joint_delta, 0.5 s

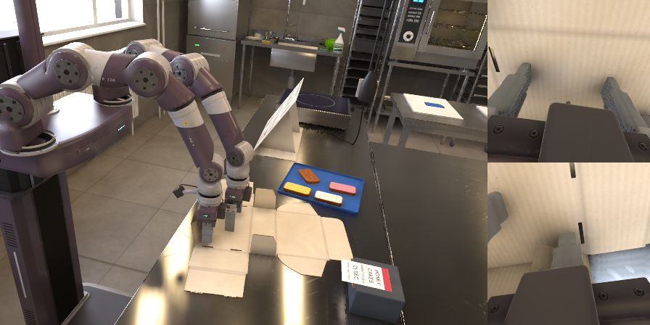R joints -15 55 24 75 -1 26 6, 488 -72 22, 0 -1 -100, 18 -98 1, 0. L joints -16 66 15 63 0 35 18, 532 55 15, 0 1 -100, 4 -100 -1, 93. Torso joints 823. Base. Camera 725 -863 691, -17 87 -46, 97 24 9

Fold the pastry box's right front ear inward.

R508559436401497608493540 L506431521564489488534460 B500500500
